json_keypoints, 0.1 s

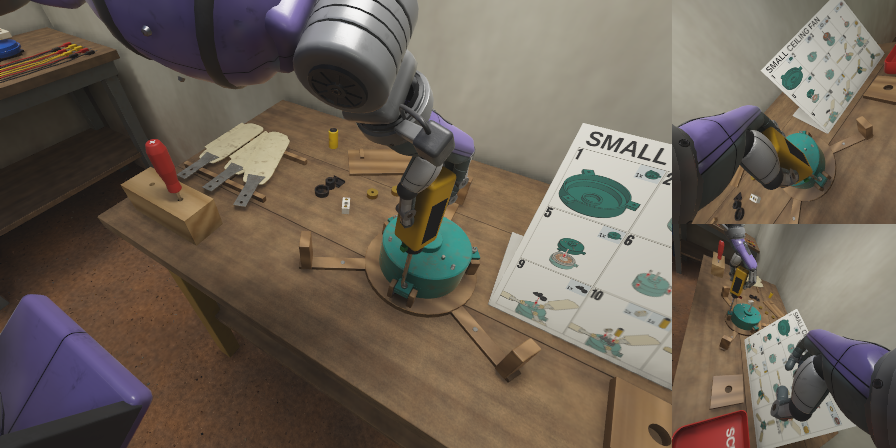R 462 -332 322, 0 0 -100, 61 79 1, 16, tips 17 25 106, 17 69 108, 6 44 74, -10 40 66. L 454 102 220, -1 0 -100, -92 40 1, 36, tips 16 -20 124, 21 -71 126, 4 -71 125, -12 -67 121. Base. Head 32 47. Camera 160 43 491, 58 36 -73, 53 -85 0
{"right": {"points": [461.3, -332.2, 442.1, 451.0, -346.0, 322.0, 472.8, -317.6, 322.2], "thumb": [16.7, 25.3, 106.2], "index": [17.3, 68.7, 107.9], "middle": [6.3, 43.5, 74.0], "ring": [-9.9, 40.5, 66.0]}, "left": {"points": [455.2, 102.0, 340.2, 428.0, 113.2, 220.6, 479.3, 90.9, 219.9], "thumb": [15.7, -20.1, 124.5], "index": [20.8, -70.9, 125.6], "middle": [3.9, -71.1, 125.4], "ring": [-12.1, -66.9, 121.4]}, "base": [0.0, 0.0, 0.000], "head": [0.564, 0.819]}

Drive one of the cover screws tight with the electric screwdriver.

{"right": {"points": [462.4, -332.0, 441.6, 451.8, -346.1, 321.6, 473.8, -317.5, 321.7], "thumb": [16.6, 25.3, 106.1], "index": [17.3, 68.6, 107.9], "middle": [6.3, 43.1, 73.6], "ring": [-9.9, 40.5, 66.1]}, "left": {"points": [457.1, 103.8, 335.2, 440.1, 118.5, 215.6, 469.2, 89.4, 214.9], "thumb": [16.7, -49.1, 115.5], "index": [19.9, -52.9, 120.6], "middle": [4.2, -60.9, 122.4], "ring": [-11.3, -64.7, 121.1]}, "base": [0.2, 0.1, 0.000]}
